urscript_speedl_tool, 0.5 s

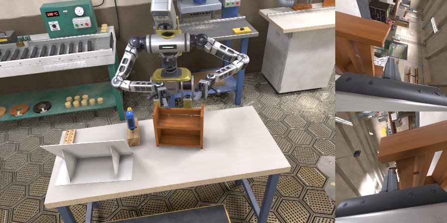R -73 954 1273, 21 0 -98, 0 100 0, 0. L 98 915 1270, -50 8 -86, -4 -100 -7, 0. Base. Camera 1194, -4 62 79, 100 7 0

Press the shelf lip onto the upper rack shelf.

speedl(in_tool([0.000, 0.000, 0.000, 0.00, 0.00, 0.00]), a=5) # right
rq_move(255) # right
speedl(in_tool([-0.009, -0.070, 0.053, -0.14, 0.07, -0.01]), a=5) # left
rq_move(255) # left
set_base([0.000, 0.000, 0.000])
